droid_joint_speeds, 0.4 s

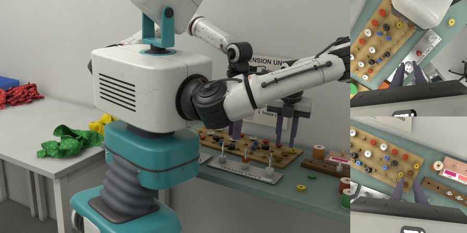R joints 121 45 -124 115 -81 59 -143, 459 -166 74, 20 16 -97, 46 -89 -5, 30. L joints 118 -1 -103 101 -63 74 -112, 319 -71 109, 0 1 -100, -45 -89 0, 28. Torso joints 317. Base. Camera -616 -873 585, 62 72 -33, 76 -65 0

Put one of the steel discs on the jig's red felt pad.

[-0.23, -0.03, 0.03, -0.32, -0.12, -0.25, -0.18, 0.77, -0.09, -0.38, 0.05, -0.53, 0.02, 0.11, -0.10, 0.83, 0.000, 0.000, 0.000, 0.000]
